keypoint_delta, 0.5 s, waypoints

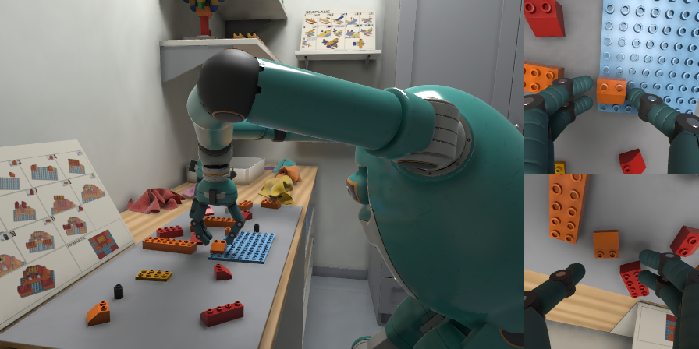R -178 264 1012, -25 97 1, 21 7 -98, 53, tips 0 -36 145, 12 35 147, -12 35 147. L -96 284 837, 1 98 18, 99 2 -14, 35, tips 0 25 146, 12 -26 147, -12 -27 147. Base. Camera 338, 0 16 99, 100 -1 0

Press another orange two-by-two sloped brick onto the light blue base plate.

R500500500501501496499500505t500500501i500500499m500500499 L480490522501504458492505462t500502500i500500500m500500500 B500500500
